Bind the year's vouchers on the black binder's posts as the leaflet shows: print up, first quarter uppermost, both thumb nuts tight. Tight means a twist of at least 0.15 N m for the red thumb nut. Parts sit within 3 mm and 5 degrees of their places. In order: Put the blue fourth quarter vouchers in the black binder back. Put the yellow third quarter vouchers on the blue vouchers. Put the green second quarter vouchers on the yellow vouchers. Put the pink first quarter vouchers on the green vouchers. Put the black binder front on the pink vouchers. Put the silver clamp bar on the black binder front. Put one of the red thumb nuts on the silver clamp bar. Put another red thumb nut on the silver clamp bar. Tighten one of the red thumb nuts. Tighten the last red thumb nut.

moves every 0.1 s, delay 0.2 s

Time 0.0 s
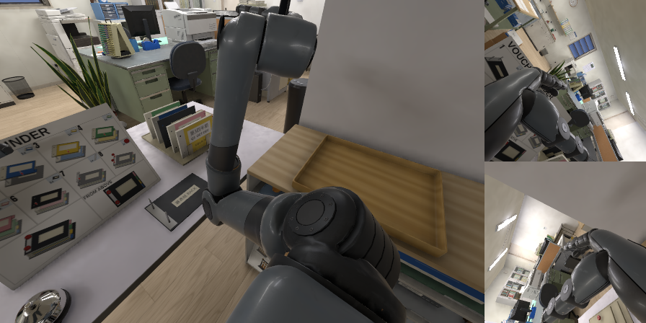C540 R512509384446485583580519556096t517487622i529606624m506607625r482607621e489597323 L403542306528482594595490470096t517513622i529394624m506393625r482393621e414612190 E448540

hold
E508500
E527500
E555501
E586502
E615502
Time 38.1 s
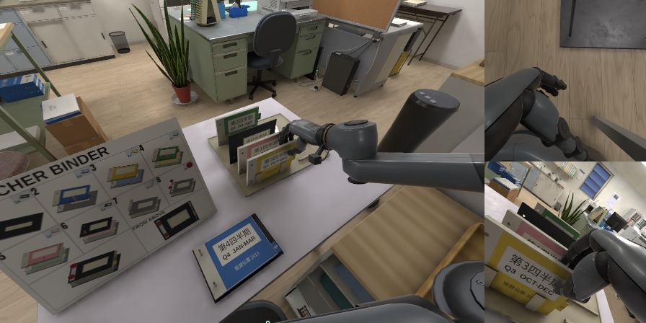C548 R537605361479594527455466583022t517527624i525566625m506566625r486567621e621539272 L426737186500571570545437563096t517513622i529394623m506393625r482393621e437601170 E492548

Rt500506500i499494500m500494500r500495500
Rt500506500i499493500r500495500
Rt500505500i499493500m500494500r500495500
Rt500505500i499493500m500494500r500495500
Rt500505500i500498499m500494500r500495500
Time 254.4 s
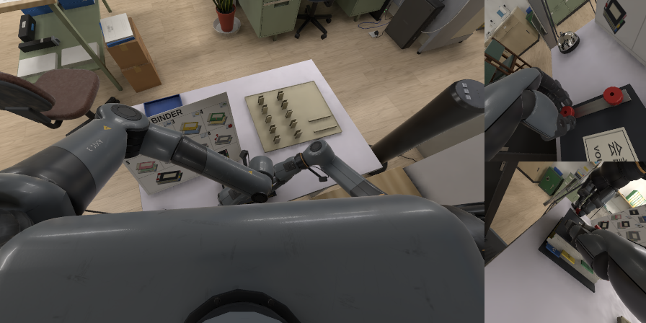C568 R536695306477597494408476470028t558603574i533643596m506653601r478645597e594610252 L490680285501600500590499543015t518467622i525435624m506436624r487459557e440586301 E496568

Rm499477519
Rm499477519 L500500500500502500500
Ri499497504m499477519
Rm499477519 Lt500488496i500506498m500506497
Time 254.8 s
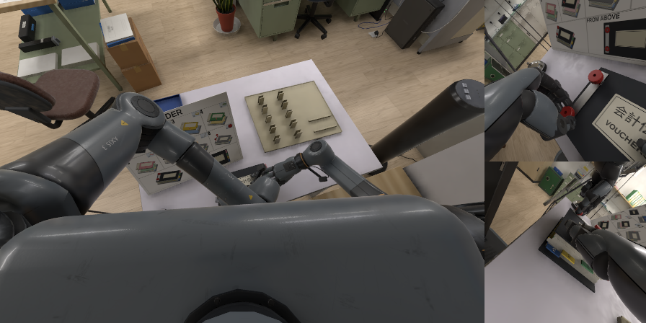C568 R536695306477597494408476470028t558603574i533643596m506653601r478645597e593610252 L491680284500600500600500497015t518467622i525435624m506436624r486458556e447583303 E496568

Rm499477519 Lt500497499i500501499m500502499
Ri499497503m499477519 Lt500501500i500499500m500499500
Ri499498502m499477519 Lt500501500i500499500m500499500
Ri499498502m499477519 L500500500t500502500i500498500m500498500
Ri499497503m499477519 Lt500502500i500498500m500497500
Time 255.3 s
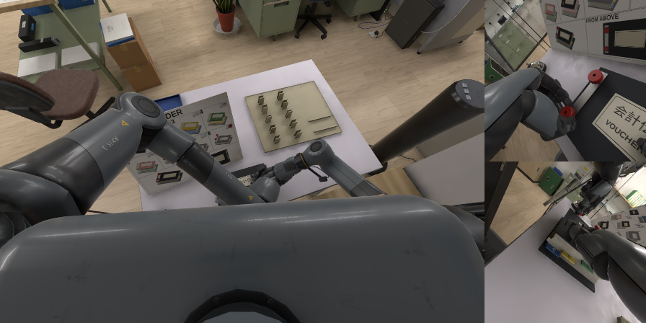C568 R536695306477597494408476470028t558603574i533643597m506653601r478645597e594610252 L491680284500600500600500496018t518469623i525434624m506435624r486457556e448583303 E496568

Ri499497503m499477519 Lt500503500i500497500m500496500
Ri499497503m499477519 Lm500498500
Ri499497503m499477519 Lt500503500m500499500r500501503
Ri499497503m499477519 Lt499503500i500500501r500502506
Ri499497504m499477519 L500500501500492500500t499503501m500499501r500503507
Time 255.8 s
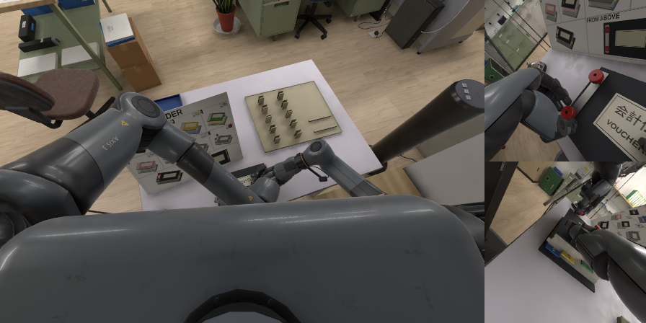C568 R537695306477597494408476470028t558603574i533643596m506653601r478645597e594610252 L491680284500600500600500496025t518472623i526431624m506431624r486457556e448583303 E496568

Ri499497504m499477519 L500500502500470500500t499503501r500501506
Ri499497504m499477519 L499501502499451500500r500500505
Rm499477519 L499501502499443500500
Ri499497503m499477519 L498500502500442500500i500499500
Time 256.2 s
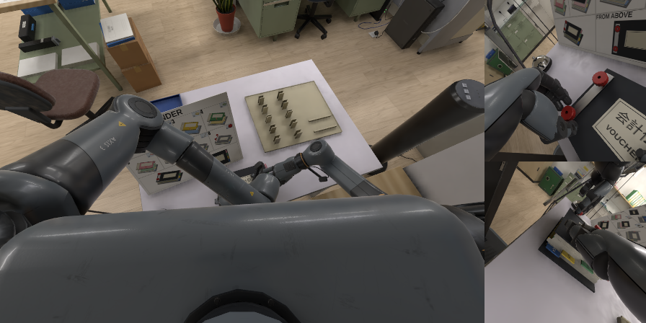C568 R536695306477597494408476470028t558603574i533643596m506653601r478645597e594610252 L491680284500600501599500516029t517475623i526430625m506430625r487460563e445584302 E496568

Ri499497503m499477519 L498500502500442500500
Ri499497503m499477519 L499500501500442500500
Ri499497503m499477519 L499500501500442500500e456504480
Ri499497503m499477519 L499500501500443500500
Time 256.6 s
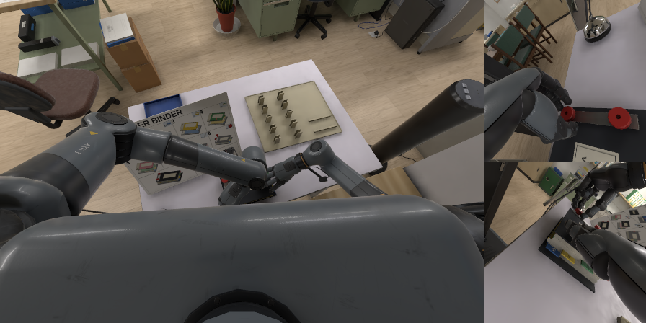C568 R536695306477597494408476470028t558603574i533643596m506653601r478645597e594610252 L490680285500600500551500586030t517476624i526430625m506430625r487460566e430589297 E496568

Ri499497503m499477519 L499500501500442499500
Ri499497504m499477519 L498500500500442499500
Ri499497504m499477519 L498500499500443500500
Ri499497504m499477519 L499501499501443500500t500496500i500505500m500505500
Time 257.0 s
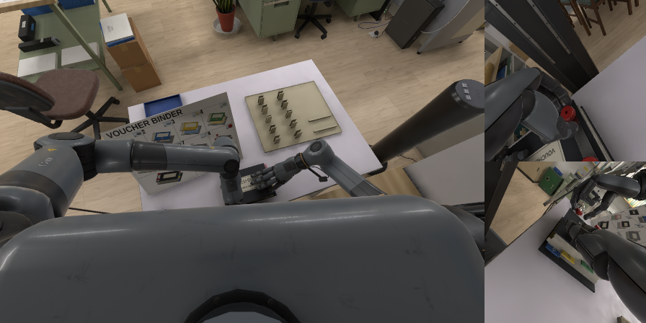C568 R536695306476597494408476470028t558603574i533642596m506653601r478645597e594610252 L490680285499600500465499594030t517476624i526430625m506430625r487460566e410591285 E496568

Ri499497504m499477519 L500501499501442499500t500495500i499506500m500506500
Rm499477519 L501499498501449499500t500495500i499506500m500506500
Ri499497503m499477519 L500499499501472499500t500496500i500501499m500501499
Ri499496504m499477519 L500500501501492499500t500500499i500503499m500503499
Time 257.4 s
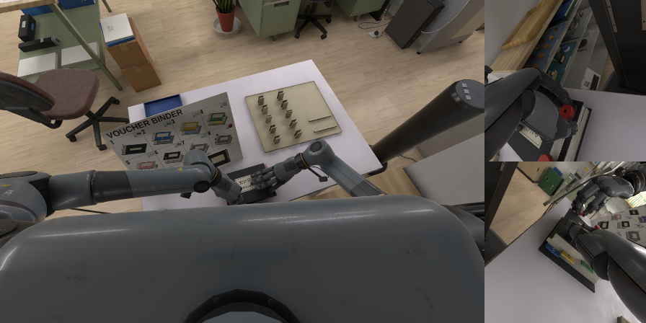C568 R537695306476597494408476470028t558603574i533643597m506653601r478645597e594610252 L489680285499600499405499532025t517474624i525432625m506432625r487460566e394593263 E496568

Ri499496504m499478519 Lt500494498i500506498m500507497r500500499
Ri499497503m499478519 L501500502501508500500t501486496i499511498m500511496r500500497
Ri499497503m499478519 L501500502501529500500t502477492i499515496m500515494e507490541
Ri499497503m499477519 L500500503500549500500t503476491i499516495m500515494r500500497
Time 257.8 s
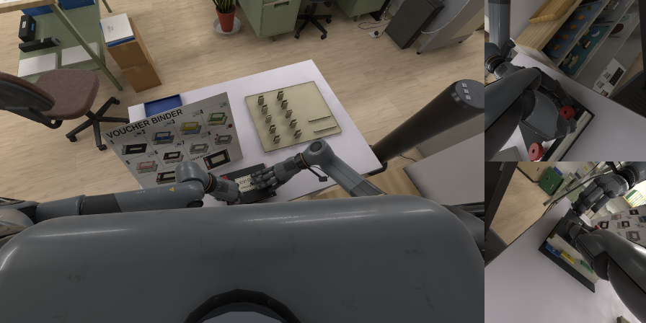C568 R536695306477597494408476470028t558603574i533642597m506653601r478645597e594610252 L489680284500600499400500507020t517470623i525434625m506433625r487460566e392595253 E496568

Rm499477519 L501500503500557500500r500500497
Rm499477519 L501500503500558500500t503479493i499513496m500513495e537494552
Rm499477519 L502499502499558500500t502482493i499512496m500511495r500500497
Rm499477519 L502500502499559500500t501484494i499511496m500510496r500500497
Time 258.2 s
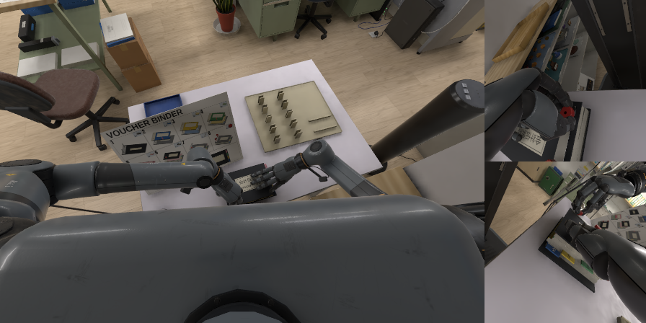C568 R537695306477597494408476470028t558603574i533643596m506653601r478645597e594610252 L489680284500600501422499563014t517467622i525437625m506436624r487460562e399590275 E496568

Ri499498503m499477519 L502500502499559500500t501486496i499509497m500508497
Ri499498503m499478518 L503500501499559500500t501488497i499508498r500499498
Ri499498503m499478518 L503500501500559500500m500507498r500499498
Ri499498503m499477519 L502500500500558500500t500489497i499507498
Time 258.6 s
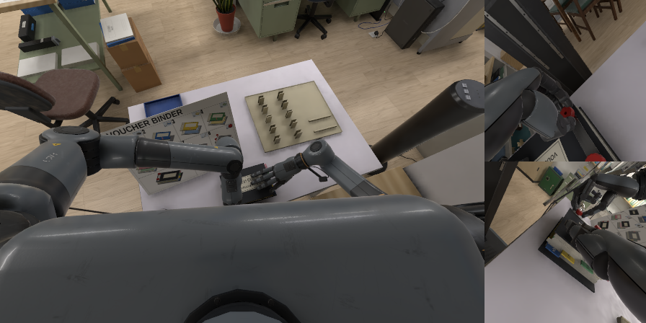C568 R537695306477597494408476470028t558603574i533643596m506653601r478645597e594610252 L490680285500600500498500600015t517468623i525437624m506436625r487460559e418590292 E496568

Ri499497503m499477519 L502500500500558500500t500490497m500506498r500499499e541490516
Ri499496504m499477519 L502500500500551500500t499491497i500506498m500505498
Ri499496504m499477519 L502500500500530500500t499492497r500499499
Ri499498503m499477519
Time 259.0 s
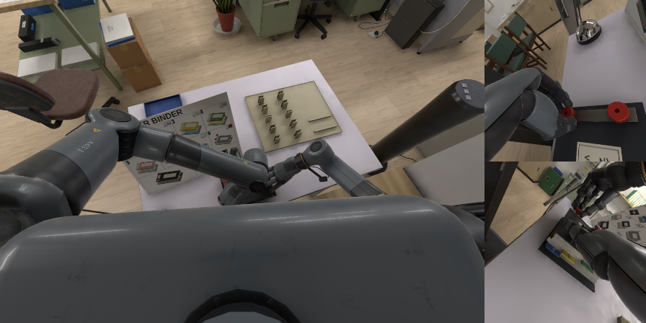C568 R537695306477597494408476470028t558603574i533643597m506653601r478645597e594610252 L490680285500600500575499566015t518468623i525437625m506436625r487458557e436587300 E496568

Ri499498503m499477519 Lt499491497i499507498
Ri499498502m499477519 Lt499488496i499509497m500507497
Ri499498502m499477519 Lt500492498i500506499m500505498
Ri499498502m499477519 Lt500498500i500501500m500501500
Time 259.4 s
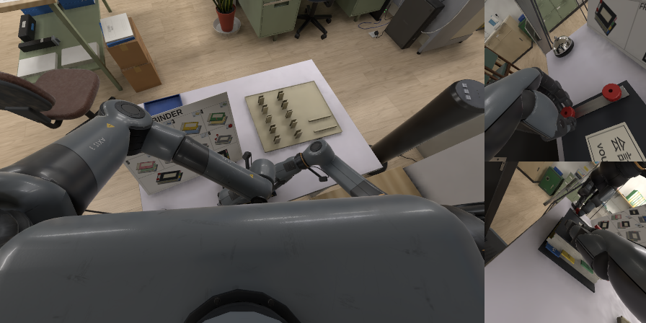C568 R537695306477597494408476470028t558603574i533643597m506653601r478645597e594610252 L490680285501600500589499545016t518468623i525436625m506436625r486457556e441585301 E496568

Ri499498501m499478519 L501500500t500501500i500499500m500499500
Ri499499501m499478519 Lt500502500i500499500m500498500
Ri499499501m499478519 Lt499502500i500498500m500498500
Ri499499500m499478519 Lt500503500i500498500m500497500
Ri499499500m499478518 Lt500504500i500496500m500496500
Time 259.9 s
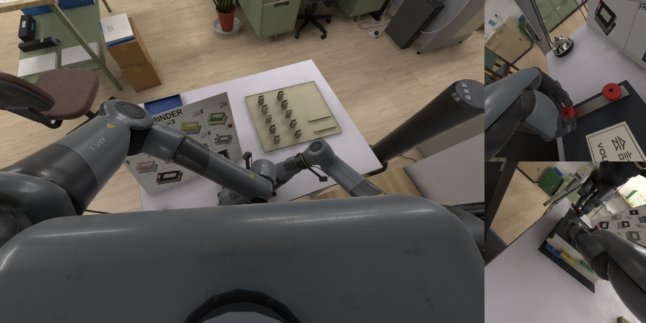C568 R537695306477597494408476470028t558603574i533642597m506653602r478645597e594610252 L491680285500600500590499544019t518470623i525435625m506434625r486457556e441585301 E496568

Ri499499499m499478518 Lt500502500i500496499
Ri499500498m499478518 Lt500501500r500500501
Ri499501497m499478518 Lt499502501r500501505
Ri500501496m499478518 Lr500503506
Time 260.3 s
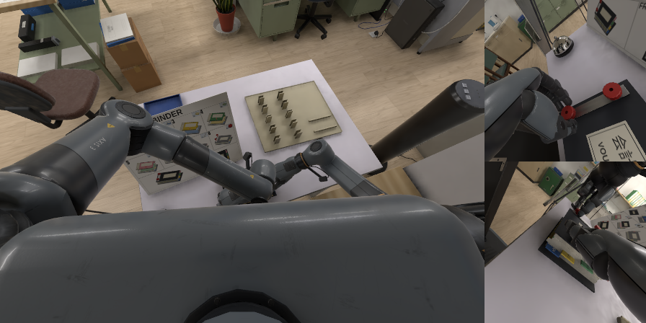C568 R537695306476597494408476470027t558603574i533642597m506653602r478645597e594610252 L491680285501600500590499544026t518473623i526431625m506430625r486457556e441585302 E496568

Ri500502495m499478518 Lt499502500m500500499r500502507
Ri500502495m499478519 L500500501500493501500t500502500r500501505
Ri499501498m499477519 L499500501500472500500t500501500r500500504
Ri500500501m499477519 L499501502500452500500i500501500r500500503
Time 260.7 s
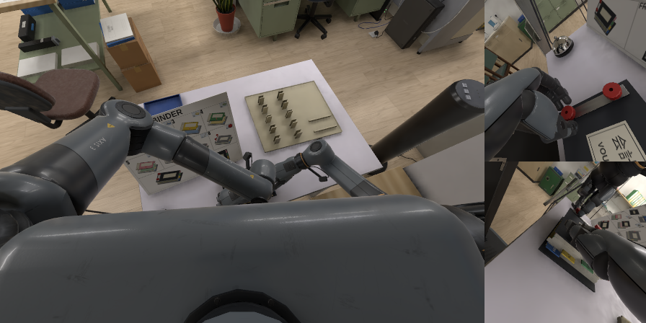C568 R537695306477597494408476470029t558603574i533644595m506653601r478645597e594610252 L491680285500600500590499544029t517475624i526429624m506430625r487460562e441585301 E496568

Ri500500502m499477520 L498501502499444500500
Ri500499503m499476520 L498500502499443500500
Ri500498503m499476520 L498500501500443500500
Rm499476521 L499500500500443500500e454502476
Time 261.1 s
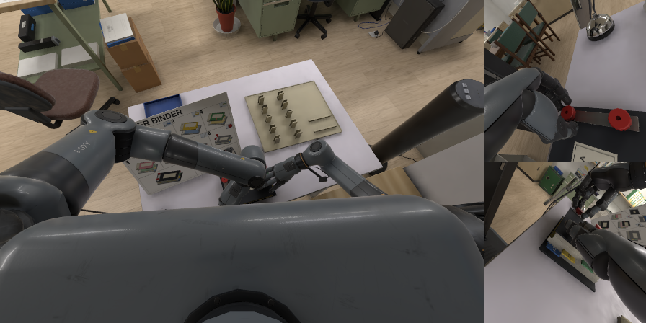C568 R537696306477597494408476470029t558603574i534645593m506654600r478645597e594610252 L490680285500600500548500588030t517476624i526430624m506430624r487460566e430589297 E496568

Ri500498502m499476521r500499501 L499500500500442500500
Ri500498502m499476521 L499500501500443500500
Rm499475521 L499500500500443499500
Ri500498503m499475521 L499500500501443499500
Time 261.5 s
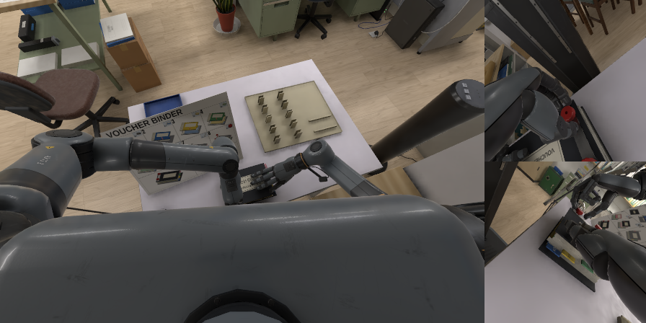C568 R537695306477597494408476470029t558603574i533644595m506654600r478645597e594610252 L490679285499600500463500593030t517476624i526430624m506430624r487460567e410590286 E496568

Rm499475520 L499500499501443500500
Rm499475520 L500500498501450499500
Rm499475520 L500499498501472499500
Rm499475520 L501500500501491499500
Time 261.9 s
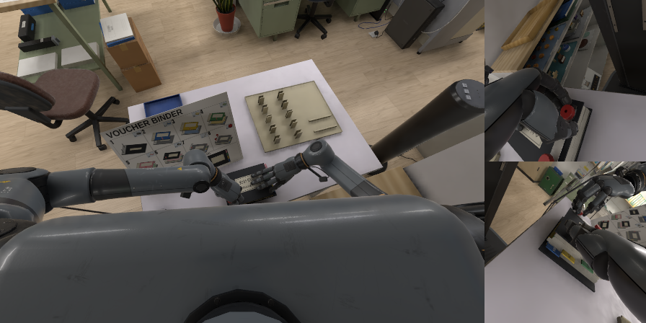C568 R537695306477597494408476470028t558603574i533643596m506653601r478644597e594610252 L489680285499600499405499532030t517476624i526430624m506430624r487460567e394592265 E496568

Ri500499501m499476519
Rm499476519
Rm499476520 L500500501
Rm499476520 Lt500499500
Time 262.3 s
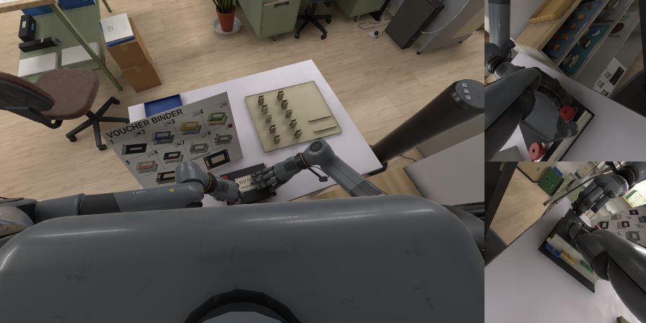C568 R536695306476597494408476470028t558603574i533643596m506653602r478644597e594610252 L489679284500600500400500507030t517476624i526430624m506429624r487460567e392594255 E496568

Ri500498502m499476520 Lt500495500i500504500m500504500
Rm499476520 L501500501
Rm499476520 Lt500496500m500504500
Rm499476520 Lt500496500i500498500m500505500
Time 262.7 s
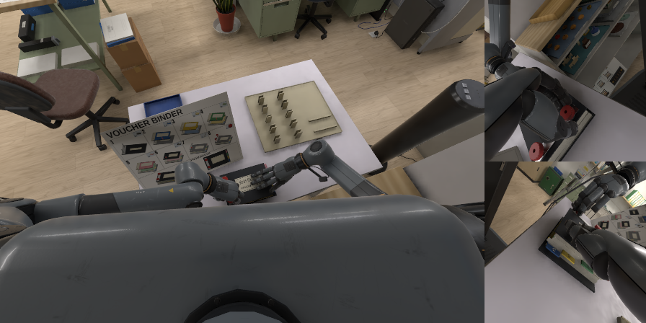C568 R537695306477597494408476470028t558603574i533643596m506653601r478644597e594610252 L489679285500600500400500507028t517475624i526431624m506430624r487460567e392594255 E496568

Rm499476520 Lt500496500
Rm499475520 L500500501m500499500
Rm499475520 Lt500496500m500499500
Rm499475520 Lt500494498i500503499m500505498
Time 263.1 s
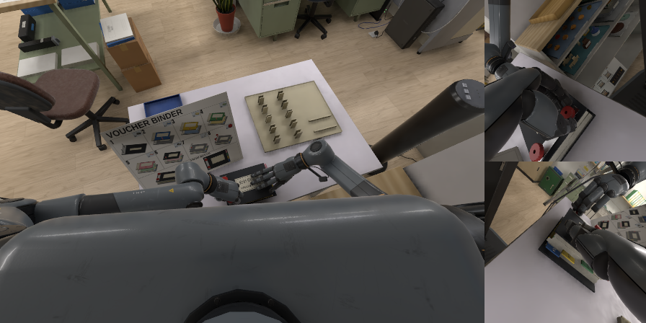C568 R536695306477597494408476470028t558603574i533643596m506653601r478644597e594610252 L489679284500600500400500507020t517470624i526431624m506434625r487460567e392594254 E496568

Rm499476520 Lt501484494i499509498m500511496r500500497
Rm499476520 Lt502482493i499510498m500512496
Ri500498503m499476520 Lt501489496i500505499m500508497r500500497
Rm499476520 Lt502486496i500505499m500509497r500500497
Rm499475520 Lt502483494i499507498m500510496r500500497
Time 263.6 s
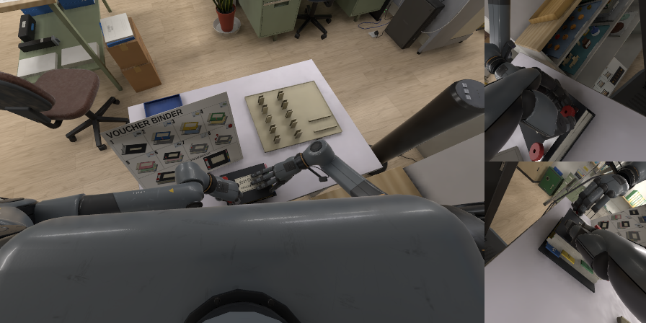C568 R537695306477597494408476470028t558603574i533643596m506653601r478644597e594610252 L489679284500600500400500507016t517466623i525433624m506435624r487460565e392594254 E496568

Ri500499501m499475520 Lt502482494r500500497
Ri500498502m499475520 Li499508498m500511496r500500497
Rm499476520 L501500501500501500500
Rm499476520 L501500501500515500500r500499497e503494522
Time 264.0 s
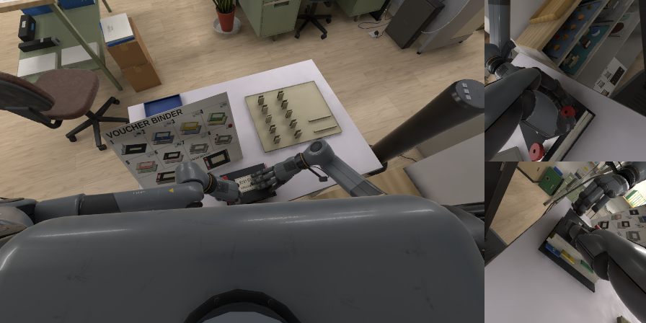C568 R537695306477597494408476470028t558603574i533643596m506653601r478644597e594610252 L489679284500600500400500507016t517467623i525434624m506436624r487460561e392594254 E496568

Rm499476520 L501500502499534500500
Ri500498502m499476520 L501501502499545501500e519486558
Rm499476520 L501500502499548500500t501479492m500511496r500499499
Rm499475521 L501500501499548500500t501476490i499509497m500512495
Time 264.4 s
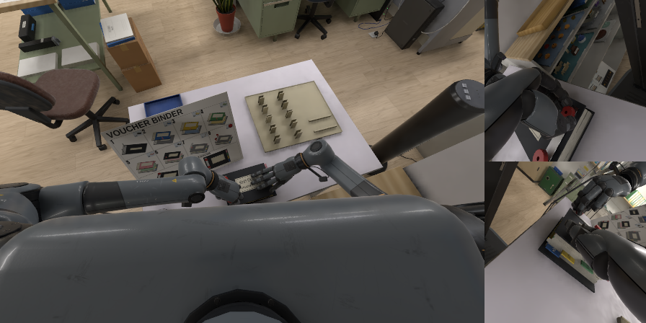C568 R537695306477597494408476470028t558603574i533643596m506653601r478644597e594610252 L490680285500600501405500532015t518467623i525435624m506437624r487459558e394592266 E496568

Ri500497503m499475521 L501500501499547500500t501474489i499511497m500513494r500499499
Rm499475521 L501500500499534500500t501474489r500499499
Rm499475520 L500500500499514501500
Rm499475520 Lt500474489
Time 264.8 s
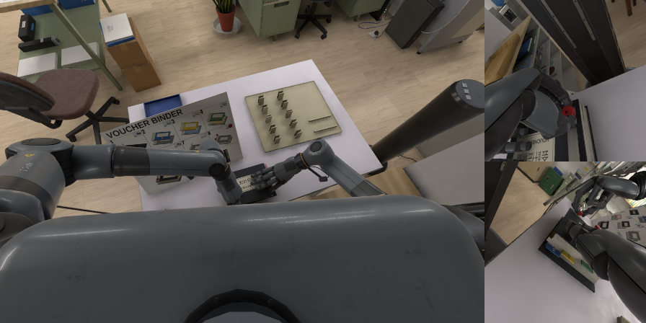C568 R537695306477597494408476470028t558603574i533643596m506653601r478644597e594610252 L490680285501600501450500587014t519466623i525434624m506437624r487458557e407589285 E496568

Rm499475520
Rm499475520 L500500500500501500500
Rm499476520 L500500500500512500500
Rm499476520 L500500500500528500500
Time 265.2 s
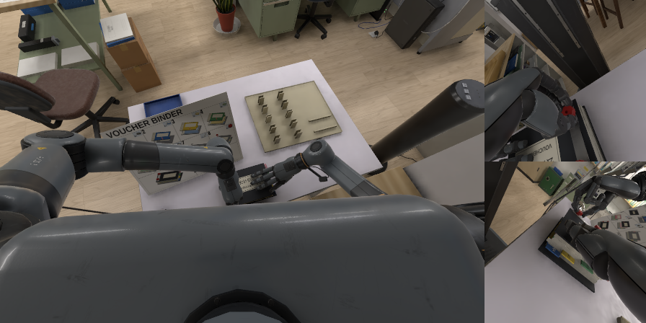C568 R536695306476597494408476470028t558603574i533642596m506653602r478644597e594610252 L490680285500600500461500592014t519466623i525434624m506437624r486457556e410589287 E496568

Rm499476520 L501501500500537500500
Rm499476520 L501501500500538501500
Rm499475520 L500500500500527501500
Rm499475520 L499500500500512500500t499474489
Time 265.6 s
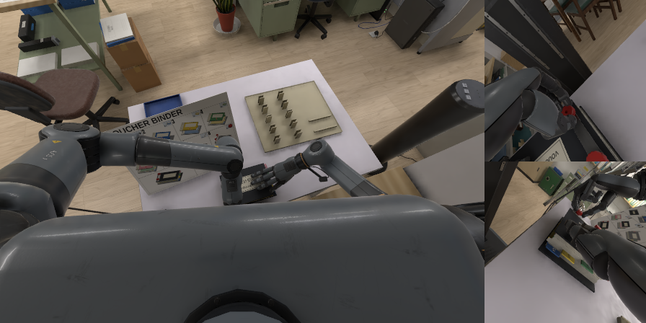C568 R536695306476597494408476470028t558603574i533643596m506653601r478644597e594610252 L490680285501600500495500600014t519466623i525434624m506437624r486457556e418589292 E496568

Ri499497504m499475520
Rm499475520 L499500500
Rm499476520
Rm499476520 L500500500500512501500
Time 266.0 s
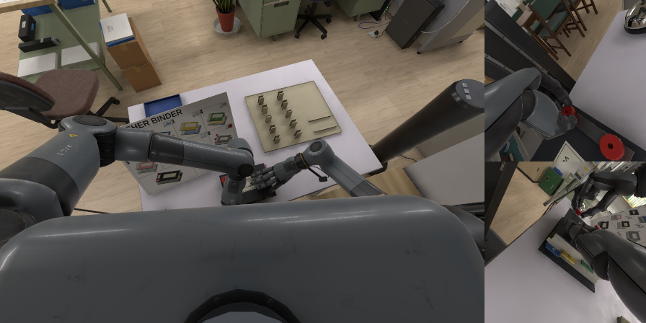C568 R536695306476597494408476470028t558603574i533643596m506653602r478644597e594610252 L490680285501600500520500598014t519466623i525434624m506437624r486457556e423588295 E496568

Ri500498503m499476519 L500501499500528501500
Rm499476520 L500501499500537500500
Ri500498502m499476520 L500500499500538500500t498474489e528493511
Rm499476520 L500501500500527500500
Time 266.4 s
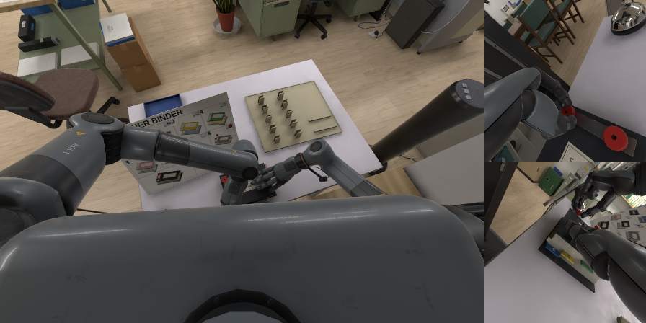C568 R537695306476597494408476470028t558603574i533643597m506653601r478644597e594610252 L490680285500600500539500592014t519466623i525435624m506437624r486457556e428588297 E496568

Ri499497503m499476520 L499501500500512500500
Ri500498501m499476519
Rm499476519
Ri500499500m499476519
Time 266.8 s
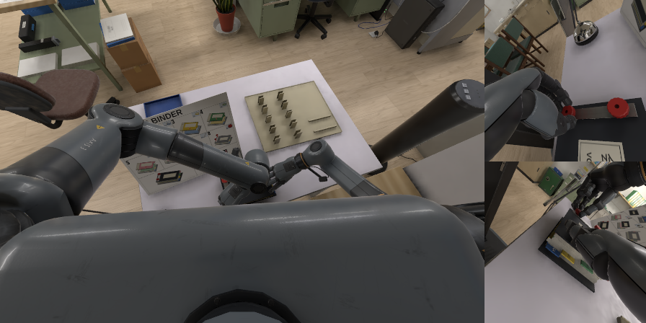C568 R536695306476597494408476470027t558603574i533642598m506653602r478644597e593610252 L490680285500600500571500571014t518466623i525434624m506437624r486457556e436586300 E496568

Ri500499500m499477518 L499501500500511501500
Ri500499500m499477518 L499501500500526500500
Ri500499499m499477518 L499501500500524500500
Ri500500498m499478518 L499501500
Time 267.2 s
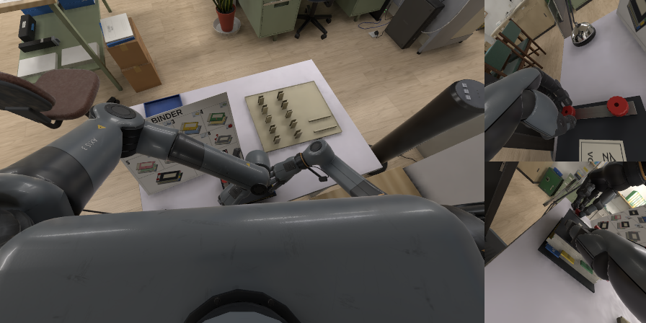C568 R536695306476597494408475470027t558603574i533642598m506652602r478644597e594610252 L491680285500600500575500566014t518466623i525434624m506437624r486457556e438586301 E496568

Ri500501497m499478518
Ri500501496m499478518
Ri500502495m499478518 L499501500500501500500
Ri500502495m499478519 L499501500500512500500t497475489i499512496m500512495
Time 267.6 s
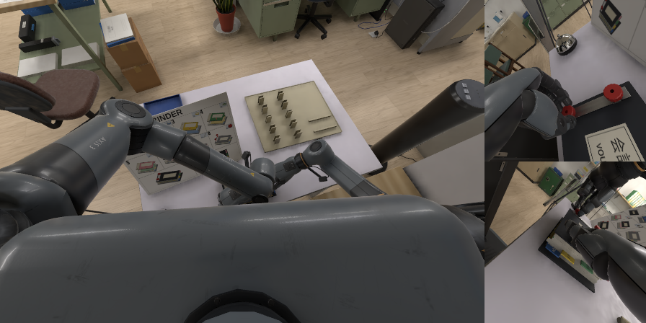C568 R536695306476597494408476470027t558603574i533642597m506652602r478644597e593610252 L491680285500600500587500549014t518466623i525434624m506437624r486457556e441585302 E496568

Ri500501497m499477519 L499501500500526500500
Ri500500501m499477520r500500499 L499501500500524500500
Ri500500502m499476520
Rm499476520
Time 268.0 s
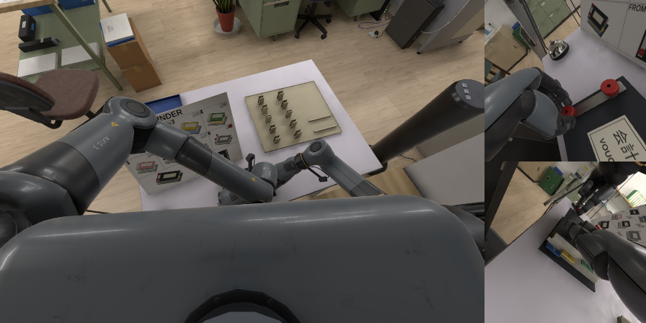C568 R536696306477597494408476470029t558603574i534645592m506654600r478644597e593610252 L491680284500600500595500531014t518466623i525435624m506437624r486457556e444584302 E496568

Ri500498503m499476521r500500501
Rm499476521 Lt498477491i499510497m500511496
Rm499475521r500500501 Lt499489497i500505499m500505498
Ri500499502m499475521 Lt500501500i500499500m500499500
